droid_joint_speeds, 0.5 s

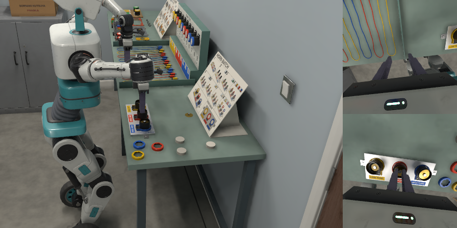R joints 115 52 -116 135 96 -75 87, 316 -193 59, 0 0 -100, -14 -99 0, 14. L joints 137 47 -126 130 -65 73 -118, 330 194 131, 0 0 -100, -13 -99 0, 60. Torso joints 342. Base. Camera -80 -1683 937, 30 81 -50, 95 -32 5

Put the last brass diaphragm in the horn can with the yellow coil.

[0.01, -0.12, 0.05, -0.46, 0.16, -0.06, -0.36, 0.75, -0.01, 0.00, 0.00, 0.00, -0.01, -0.01, 0.00, 0.53, 0.003, 0.000, 0.000, 0.000]
